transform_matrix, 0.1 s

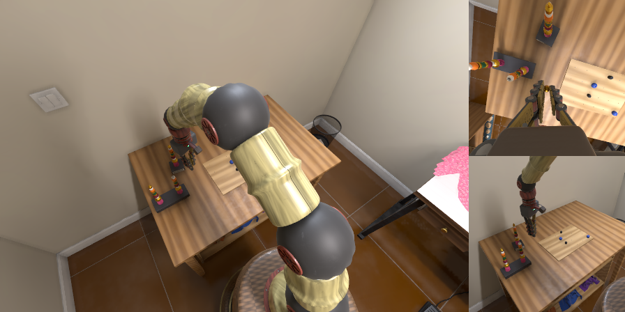R 594 274 197, 0 -1 -100, 66 -75 0, 11. Base. Camera 51 182 977, 57 -11 -81, -18 -98 0
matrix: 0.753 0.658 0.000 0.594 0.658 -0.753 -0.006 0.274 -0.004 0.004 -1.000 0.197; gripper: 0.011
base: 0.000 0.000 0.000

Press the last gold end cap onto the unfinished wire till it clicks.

matrix: 0.847 0.532 0.001 0.580 0.532 -0.847 0.002 0.302 0.001 -0.001 -1.000 0.210; gripper: 0.000
